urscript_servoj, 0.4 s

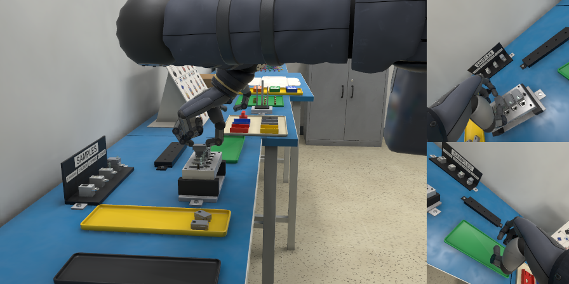R joints 69 69 -70 107 70 -57 21, 553 -306 109, 0 0 -100, 94 33 0, 6, tips 17 32 107, 18 62 108, 7 43 74, -10 40 66, -22 39 59. L joints 89 10 -99 105 53 -97 114, 495 -24 87, -1 0 -100, -95 -32 1, 14, tips 18 -27 107, 18 -66 108, 7 -45 63, -10 -43 56, -22 -41 51. Torso joints 687. Base. Camera 73 739 331, 44 -86 -26, -89 -45 -1
servoj([1.2063, 1.2002, -1.2285, 1.8725, 1.2282, -0.9960, 0.3711]) # right
rq_move(240) # right
set_thumb([0.017, 0.032, 0.107]) # right
set_index([0.018, 0.062, 0.108]) # right
set_middle([0.007, 0.043, 0.074]) # right
set_ring([-0.010, 0.040, 0.066]) # right
set_little([-0.022, 0.039, 0.059]) # right
servoj([1.5531, 0.1791, -1.7216, 1.8273, 0.9324, -1.6930, 1.9898]) # left
rq_move(218) # left
set_thumb([0.018, -0.027, 0.107]) # left
set_index([0.018, -0.066, 0.108]) # left
set_middle([0.007, -0.045, 0.063]) # left
set_ring([-0.010, -0.043, 0.056]) # left
set_little([-0.022, -0.041, 0.051]) # left
set_torso([0.687])
set_base([0.000, 0.000, 0.0000])

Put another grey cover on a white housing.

set_thumb([0.018, 0.032, 0.107]) # right
set_ring([-0.010, 0.041, 0.066]) # right
set_little([-0.021, 0.039, 0.059]) # right
servoj([1.5466, 0.1857, -1.7359, 1.8535, 0.8934, -1.6925, 2.0221]) # left
rq_move(255) # left
set_thumb([0.018, -0.034, 0.104]) # left
set_index([0.019, -0.056, 0.104]) # left
set_middle([0.007, -0.045, 0.064]) # left
set_little([-0.021, -0.041, 0.052]) # left
set_base([0.000, 0.000, 0.0001])
